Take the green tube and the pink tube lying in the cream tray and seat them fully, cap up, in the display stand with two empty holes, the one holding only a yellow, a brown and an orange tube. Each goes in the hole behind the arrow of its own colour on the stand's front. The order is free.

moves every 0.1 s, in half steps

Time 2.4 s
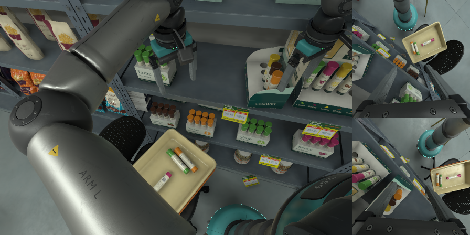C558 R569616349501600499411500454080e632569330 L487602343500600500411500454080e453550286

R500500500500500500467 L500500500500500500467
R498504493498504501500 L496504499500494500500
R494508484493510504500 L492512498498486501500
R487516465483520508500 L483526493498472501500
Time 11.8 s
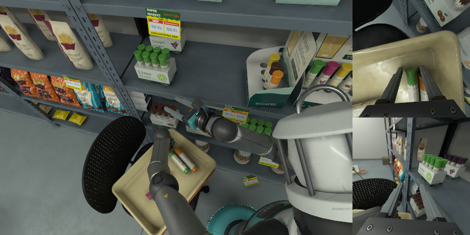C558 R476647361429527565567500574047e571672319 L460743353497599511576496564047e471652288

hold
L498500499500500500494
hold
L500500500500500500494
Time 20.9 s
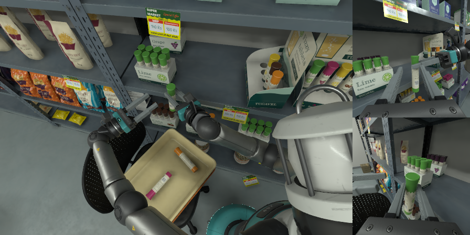C558 R477645376451520585587507549029e562671316 L459643365579492561561500421047e450643273

R600462530504560516500 L492502492
R602466537506558510500 L497500497
R603470547503552503500
R603474555499544498500
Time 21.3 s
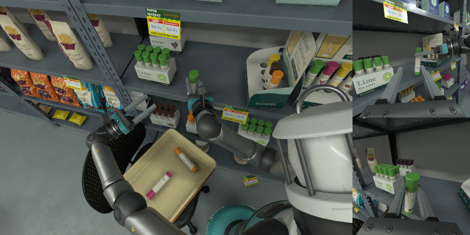C558 R500638385488516598599511510029e558671313 L458643364579492561561500421047e450643273

R604478560495540495500
R603480562493538494500
R601480563493536496500
R601480561493536496500
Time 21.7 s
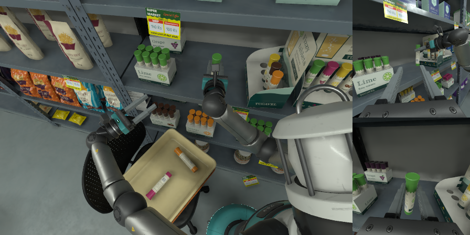C558 R523634399517521596598507481029e558667320 L458643364579492561561500421047e450643273

R602480559493536494500
R600478559493536496500
R599480556493534496500
R596484551492534498500
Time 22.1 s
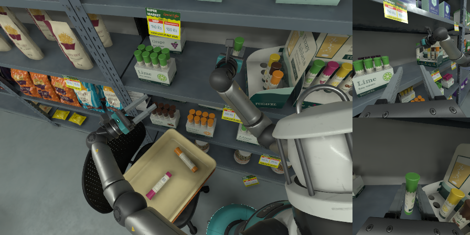C558 R545630412543526587589502455029e561659329 L458643364579492561561500421047e450643273

R588490541494536498500 L501500498
R577498528496534499500
R568506517498532499500
R562512507500532500500
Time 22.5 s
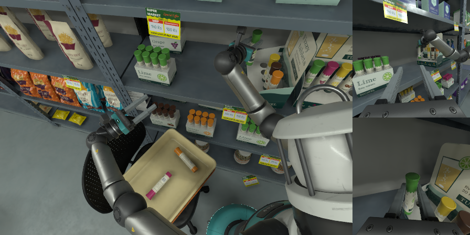C558 R562630418564528572575500434029e562652335 L458643364579492561561500421047e450643272

R554514500500532500500
R548512499500528500500
R537510500500520500500
R523506498500514500500
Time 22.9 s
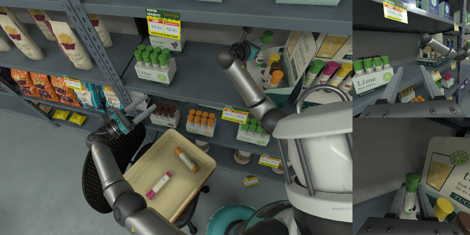C558 R571632418575528559562500421029e563649337 L458643364579492561561500421047e450643272

R511504499500508500500
hold
R500500500
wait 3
R502500501
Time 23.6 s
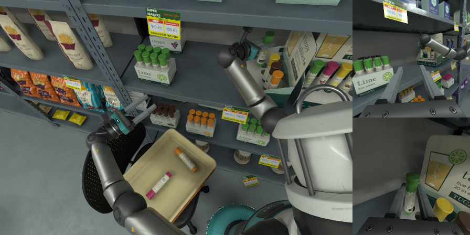C558 R572633418577528557559500419029e563648337 L458643364579492561561500421047e450643272

R506500500
R508502500
R510502501
R510502501
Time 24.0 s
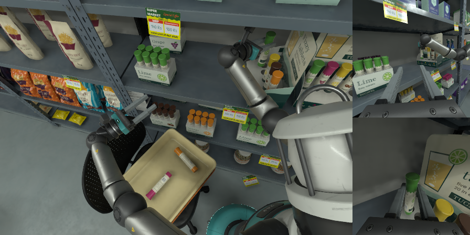C558 R574633418577528557559500419029e564649337 L458643364579492561561500421047e450643272

R510502501
R510502501
R510502501
R510504501
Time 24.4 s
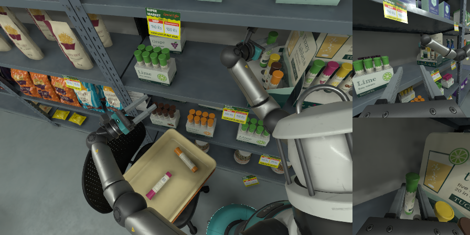C558 R576634418577528557559500419029e566650337 L458643364579492561561500421047e450643272

R510504501
R506506502
R502508501
R500510500
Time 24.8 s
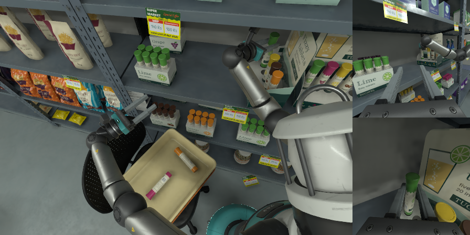C558 R578635418577528557559500419029e567651337 L458643364579492561561500421047e450643272

R500510500
R500510500
R500510500
R500512500
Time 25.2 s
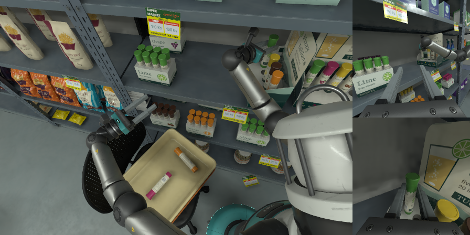C558 R578638418577528557559500419029e567652337 L458643364579492561561500421047e450643272

R500512500
R500510500
R500510500
R500512500
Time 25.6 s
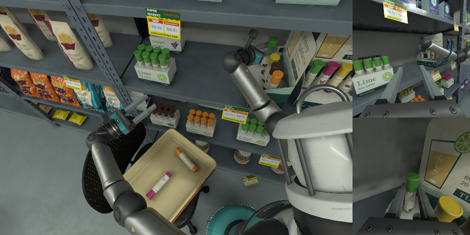C558 R578640418577528557559500419029e567653336 L458643364579492561561500421047e450643272

R500510500
R500510500
R500510500
R500508500
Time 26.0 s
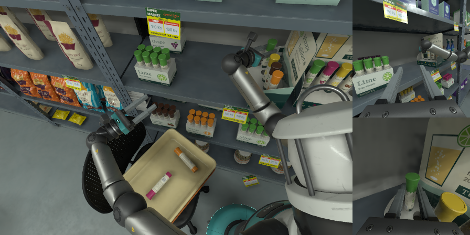C558 R578642418577528557559500419029e568654335 L458643364579492561561500421047e450643272

R500508500
R500500500
hold
hold
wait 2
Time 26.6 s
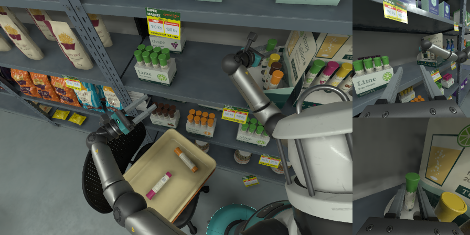C558 R578642418577528557559500419029e568654335 L458643364579492561561500421047e450643272

hold
R500500500500500500518 L498500499
L492506498495494505500
L485512496489486509500
L468524489481476516500
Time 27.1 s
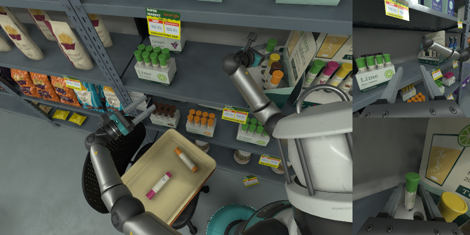C558 R578642418577528557559500419047e568654335 L457644363576497565565499424047e448644268

L452534485471466521500
R495498496 L439542481461458522500
R490496491 L434544477455454521500
R481492486 L432546477452452518500
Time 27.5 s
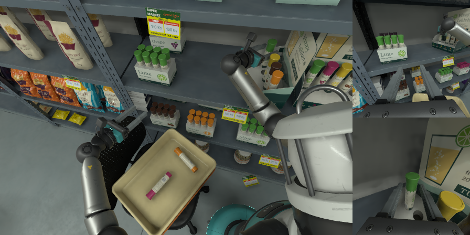C558 R577642417577528557559500419047e567654335 L444653359552528581585493448047e439641249

R470488479500498500500 L430546474451452513500
R454484473501494498500e467508483 L431546471450454509500
R439482466503490497500e451516466 L430546468449456505500
R422480460505480495500e452526456 L432544467449454498500
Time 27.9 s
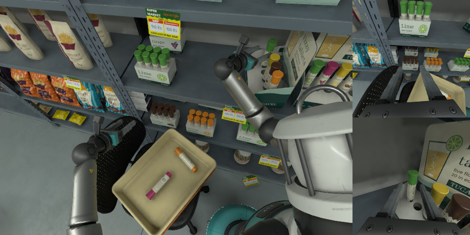C558 R567639412575526561563500422047e560656331 L429663353521562576598487484047e435630243

R408482458508470494500 L440544463450452494500
R397486459510458494500 L457548459457450492500
R388492461511448499500 L474552458461446491500
R383496459510440503500 L494558455467442491500
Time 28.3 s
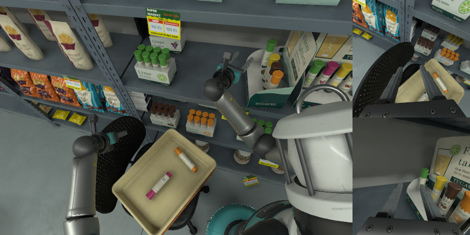C558 R544636402553520582584503445047e556664321 L419674344500584554595484526047e435626246

R380500461509434505500 L509558453473438493500
R380500461509432505500e528534473 L518562449474436491500
R379500456507432506500e532526482 L522562450477434487500
R381504450499432504500 L524562451480434484500
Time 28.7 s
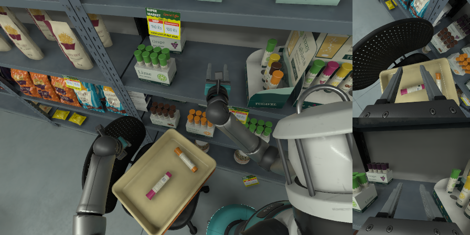C558 R518636393505515599599509494047e560672314 L422687333485593532571487570047e435628246

R386504441491436502500 L525562449480434482500
R395504429481440493500 L528560452483434481500
R406506420473444484500 L530560452486434477500
R421504420471450477500e466468526 L530560452489434474500
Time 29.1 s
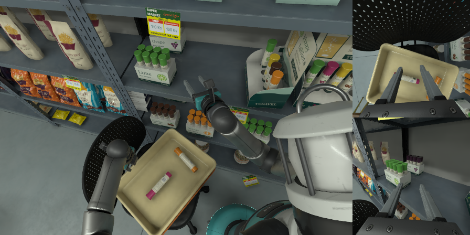C558 R494636377462528588592507538047e558671313 L428701322488599512526491596047e436633247

R435504426474460474500e467458537 L530560452490434475500
R457504447481472478500e476462533 L531558457495434474500
R474504466487484486500e483474518 L531556457499434473500
R488502484493492494500 L530558459501434473500
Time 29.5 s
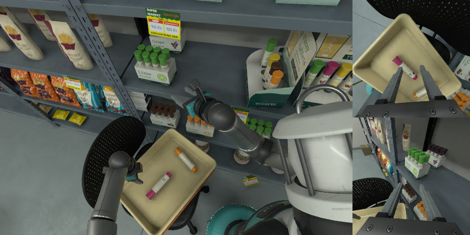C558 R484637365450547572582500557047e553664319 L435714312504600506475495597047e437637243

L532558461505434474500
L529552464506440477500
L524542472508448479500
L516530481508462486500
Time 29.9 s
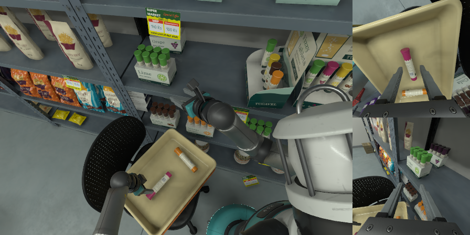C558 R484637364449548571581500558047e552664319 L441724304516598513438499578047e438640233

L508520488506476493500
L506510493503490497500
hold
L500500500
